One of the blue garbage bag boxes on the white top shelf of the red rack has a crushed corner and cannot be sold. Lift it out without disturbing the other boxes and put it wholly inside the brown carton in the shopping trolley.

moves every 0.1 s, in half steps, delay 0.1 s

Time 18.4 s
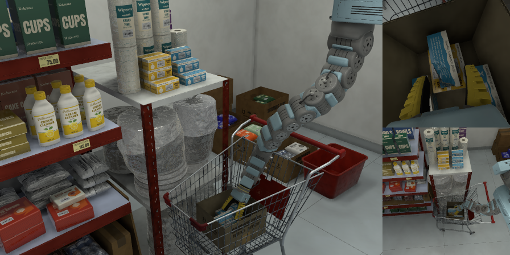C525 R538792615453582468443500582075e581686618

Re483490514
Re484492516
Re486494517
Re486494517
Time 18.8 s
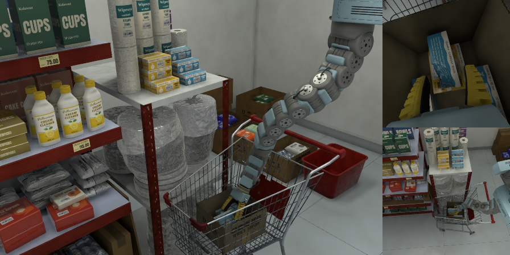C525 R537792615454582468443500582075e577684621

Re486494517
Re487494518
Re490494518
Re492496517
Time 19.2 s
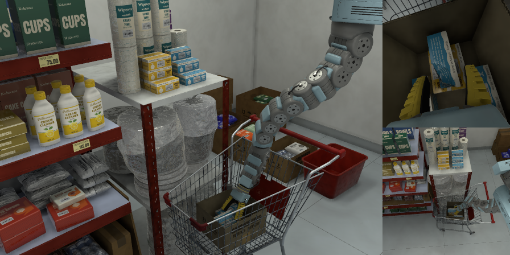C525 R537792615453582468443499582075e575683624

R503500500e492496520
Re492496520
Re493498518
Re494498520
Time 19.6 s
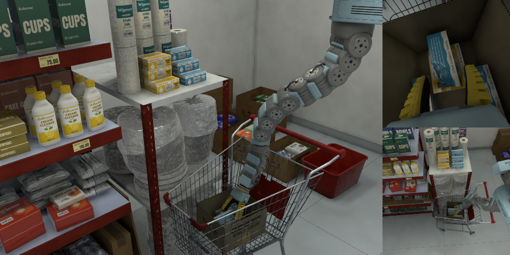C525 R537792615454583468443500582075e573682628

Re494498520
Re496498518
Re497498520
Re499500521
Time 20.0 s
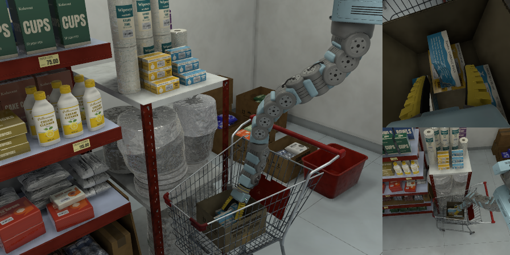C525 R538792615454583468443500582075e572682632

hold
Re500500520
hold
Re503502520
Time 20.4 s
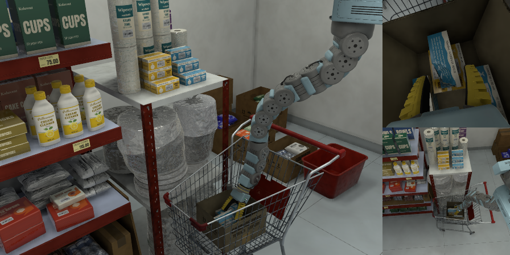C525 R537792614454583468443500582075e572682636

Re507502521
Re507502521
hold
Re508502517
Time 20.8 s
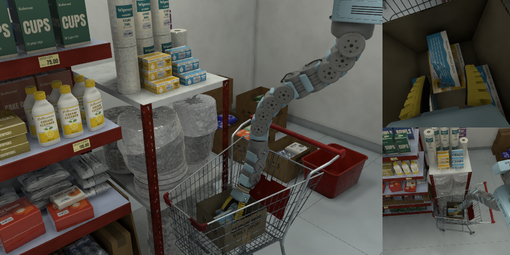C525 R537792615454583468443500582075e573682639

Re513504521
hold
Re511504517
Re517506520
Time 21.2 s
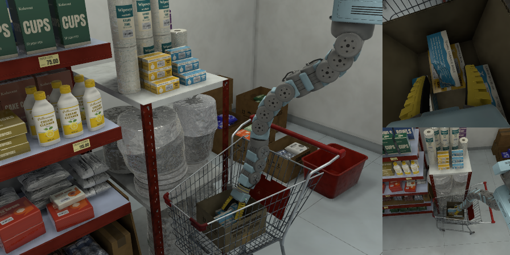C525 R538792615454583468443500582075e575682642

Re517506517
Re517506514
hold
Re516508510
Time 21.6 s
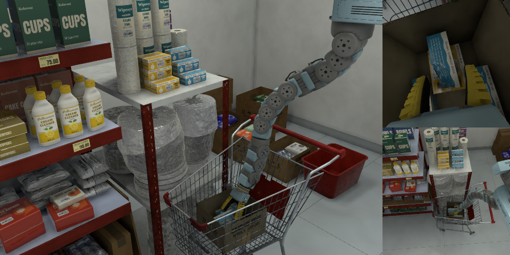C525 R537792615454583468443500582075e578683646

Re523510511
R503500500
Re517506508
hold
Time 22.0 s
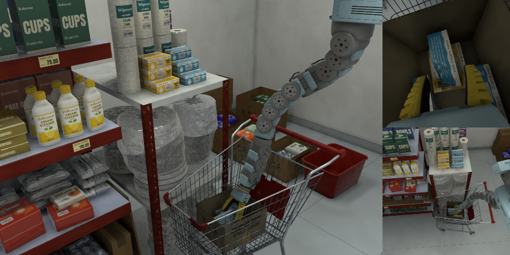C525 R538792615454583468443500582075e582685648

Re517508506
hold
R501500499e514506503
Re516508504
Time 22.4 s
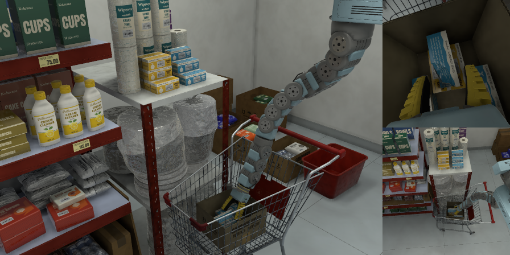C525 R538792615454583468443500582075e585686649

hold
hold
Re510504501
hold
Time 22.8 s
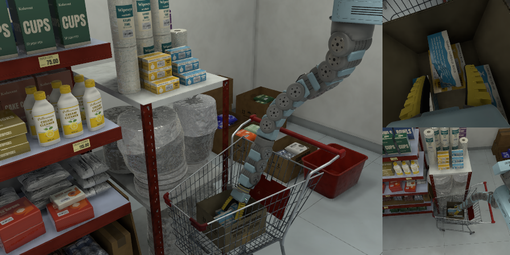C525 R537792615454583468443500582075e587687650

hold
hold
Re511506500
hold
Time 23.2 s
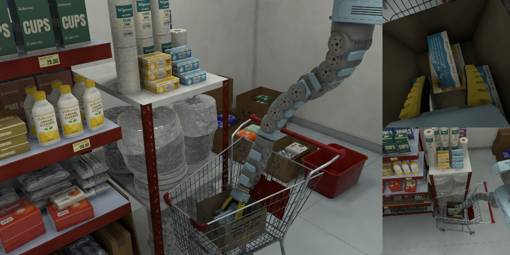C525 R537792615454583468442500582075e588687650

hold
hold
hold
Re511506500
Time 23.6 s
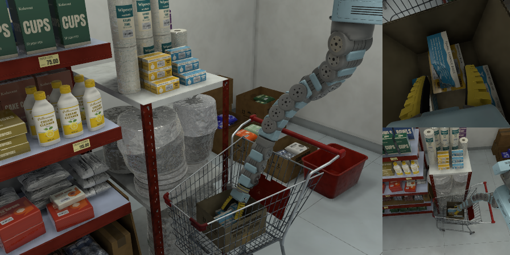C525 R537792615454583468443500582075e590688650

hold
hold
hold
hold
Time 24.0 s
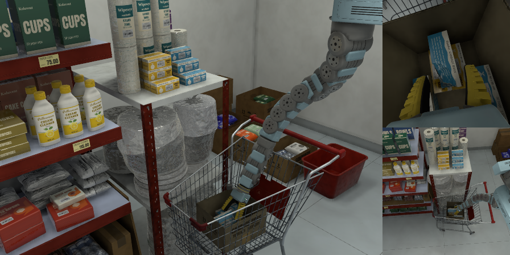C525 R537792615454583468443500582075e591689650

R500488500499500501500
R500466500
R501454501499500501500
R499448501496500504500
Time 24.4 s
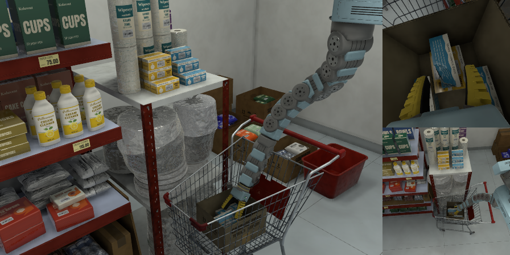C525 R538789615453582467443500582075e593687652

R497444500494500506500
R499442499494500506500
R494440497496500507500
R497442494493498507500
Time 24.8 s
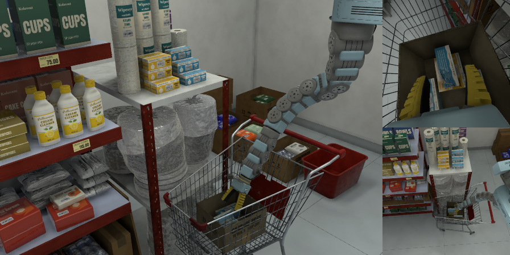C525 R537776615450579466443499582075e599681658

R499452496494498506500
R500474500
hold
hold
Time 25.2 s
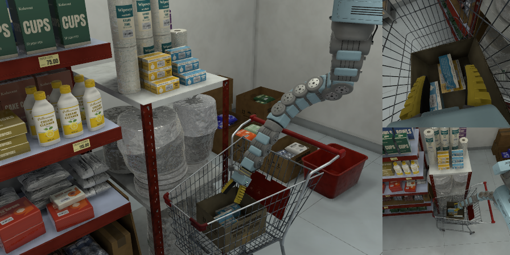C525 R537766614447576464443499582075e603676661

hold
R500500500
hold
hold
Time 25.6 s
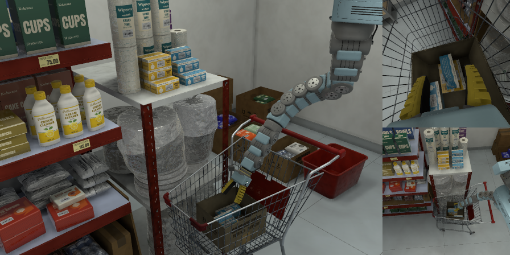C525 R536766614447576463443499582075e603676661

hold
hold
hold
hold
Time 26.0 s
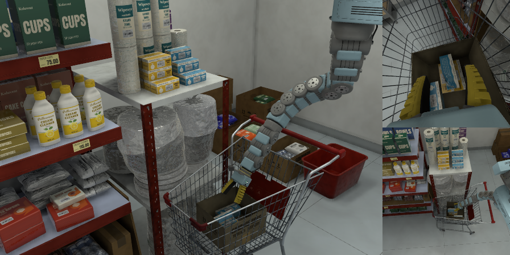C525 R536766614447576463443499582075e603676661

hold
hold
hold
hold
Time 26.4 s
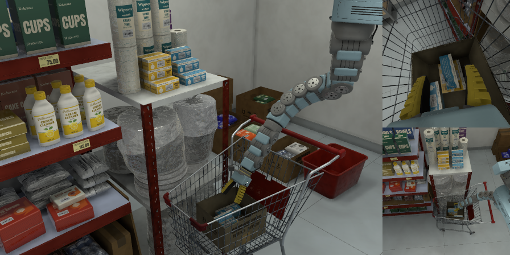C525 R536766614447576463443499582075e603676661

done
